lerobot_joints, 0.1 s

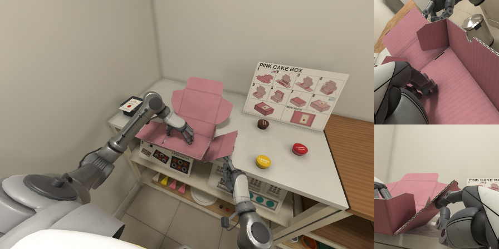R joints 3 27 -56 111 -69 -27 117, 466 36 869, 50 67 -54, 74 -2 67, 0, tips 27 86 102, 32 120 130, 6 43 71, -11 40 63. L joints 21 37 -5 111 76 -96 -50, 556 277 876, 9 -2 -100, -8 100 -3, 104, tips 9 11 132, 25 -113 135, 6 -113 135, -11 -113 131. Torso joints 729. Base. Head 25 43. Camera 124 34 1433, 66 30 -68, 42 -91 0
{"right_j1.pos": 2.9, "right_j2.pos": 26.6, "right_j3.pos": -55.6, "right_j4.pos": 111.0, "right_j5.pos": -68.8, "right_j6.pos": -27.3, "right_j7.pos": 116.7, "right_grip.pos": 0, "right_thumb_x.pos": 27.3, "right_thumb_y.pos": 85.6, "right_thumb_z.pos": 101.6, "right_index_x.pos": 32.3, "right_index_y.pos": 120.5, "right_index_z.pos": 130.1, "right_middle_x.pos": 5.5, "right_middle_y.pos": 43.3, "right_middle_z.pos": 70.6, "right_ring_x.pos": -10.6, "right_ring_y.pos": 40.3, "right_ring_z.pos": 63.1, "left_j1.pos": 20.8, "left_j2.pos": 36.7, "left_j3.pos": -4.5, "left_j4.pos": 111.4, "left_j5.pos": 76.3, "left_j6.pos": -96.1, "left_j7.pos": -50.5, "left_grip.pos": 100, "left_thumb_x.pos": 8.7, "left_thumb_y.pos": 10.8, "left_thumb_z.pos": 132.1, "left_index_x.pos": 24.9, "left_index_y.pos": -112.6, "left_index_z.pos": 134.8, "left_middle_x.pos": 6.3, "left_middle_y.pos": -113.1, "left_middle_z.pos": 135.2, "left_ring_x.pos": -11.4, "left_ring_y.pos": -113.2, "left_ring_z.pos": 131.3, "t1.pos": 729.1, "forward.pos": 0.0, "left.pos": 0.0, "turn_left.pos": 0.0, "pan.pos": 24.5, "tilt.pos": 43.2}

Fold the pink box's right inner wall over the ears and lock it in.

{"right_j1.pos": -1.5, "right_j2.pos": 22.9, "right_j3.pos": -50.8, "right_j4.pos": 108.9, "right_j5.pos": -77.4, "right_j6.pos": -23.4, "right_j7.pos": 130.4, "right_grip.pos": 0, "right_thumb_x.pos": 27.7, "right_thumb_y.pos": 86.0, "right_thumb_z.pos": 100.9, "right_index_x.pos": 31.9, "right_index_y.pos": 119.6, "right_index_z.pos": 130.4, "right_middle_x.pos": 6.0, "right_middle_y.pos": 43.1, "right_middle_z.pos": 69.8, "right_ring_x.pos": -10.6, "right_ring_y.pos": 40.3, "right_ring_z.pos": 63.0, "left_j1.pos": 20.6, "left_j2.pos": 36.3, "left_j3.pos": -5.9, "left_j4.pos": 110.0, "left_j5.pos": 75.3, "left_j6.pos": -96.0, "left_j7.pos": -51.3, "left_grip.pos": 100, "left_thumb_x.pos": 9.6, "left_thumb_y.pos": 6.1, "left_thumb_z.pos": 133.3, "left_index_x.pos": 24.9, "left_index_y.pos": -112.5, "left_index_z.pos": 134.8, "left_middle_x.pos": 8.0, "left_middle_y.pos": -118.1, "left_middle_z.pos": 136.2, "left_ring_x.pos": -11.4, "left_ring_y.pos": -113.2, "left_ring_z.pos": 131.3, "t1.pos": 728.1, "forward.pos": -0.1, "left.pos": 0.0, "turn_left.pos": 0.0, "pan.pos": 24.4, "tilt.pos": 43.2}
